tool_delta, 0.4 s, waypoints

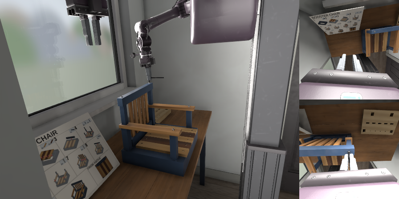R -13 176 1039, 8 100 -3, 36 0 93, 5. L -172 -29 575, 0 100 0, 62 0 79, 20. Base. Camera 546, -2 29 96, 100 7 0

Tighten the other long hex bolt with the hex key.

R500499500502500530499 L500500500 B500500500
